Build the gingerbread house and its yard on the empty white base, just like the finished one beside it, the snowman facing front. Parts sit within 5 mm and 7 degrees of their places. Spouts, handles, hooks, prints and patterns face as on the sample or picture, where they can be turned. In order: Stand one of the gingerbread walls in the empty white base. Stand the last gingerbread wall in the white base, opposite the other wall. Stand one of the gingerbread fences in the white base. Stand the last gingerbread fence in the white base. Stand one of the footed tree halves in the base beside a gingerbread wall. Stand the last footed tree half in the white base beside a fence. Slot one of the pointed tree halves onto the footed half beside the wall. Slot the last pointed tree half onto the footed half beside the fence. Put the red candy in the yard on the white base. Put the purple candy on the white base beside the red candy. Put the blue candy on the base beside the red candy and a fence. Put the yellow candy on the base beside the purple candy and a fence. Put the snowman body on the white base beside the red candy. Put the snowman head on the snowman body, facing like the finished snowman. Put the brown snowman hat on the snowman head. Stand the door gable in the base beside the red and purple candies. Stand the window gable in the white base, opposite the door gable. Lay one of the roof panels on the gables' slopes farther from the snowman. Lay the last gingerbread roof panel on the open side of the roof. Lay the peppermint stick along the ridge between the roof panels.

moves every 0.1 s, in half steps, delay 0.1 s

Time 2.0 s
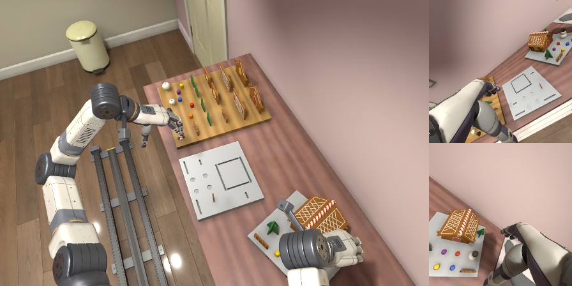C555 R552707309500600500593500536096t515488623i521606624m504606625r487607622l472604602e526674218 L446700397500600500406500465096t515512623i521394624m504394625r487393622l472396602e365708378

hold
B500502500
B500508498
B500516496
B500525495
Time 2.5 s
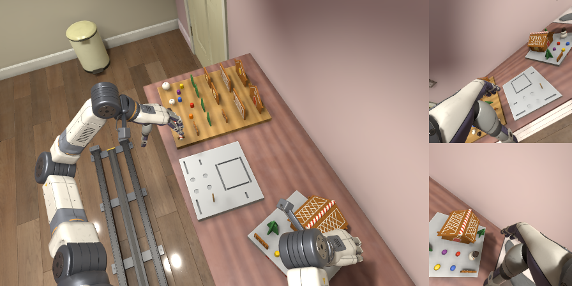C555 R552707310500600500594500535096t515488623i521606624m504606625r487607622l472604602e526674219 L446700398500600500406500465096t515512623i521394624m504394625r487393622l472396602e365708379

B500533493
B500540491
B500547490
B499553489
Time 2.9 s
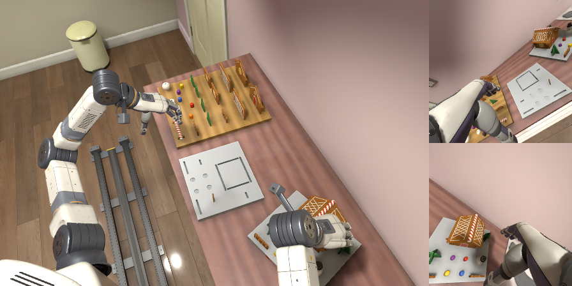C555 R548707321500600500594500533096t515488623i521606624m504606625r487607622l472604602e521674228 L445700411500600500406500467096t515512623i521394624m504394625r487393622l472396602e363708391

B498559487
B498564486
B498568485
B496570485
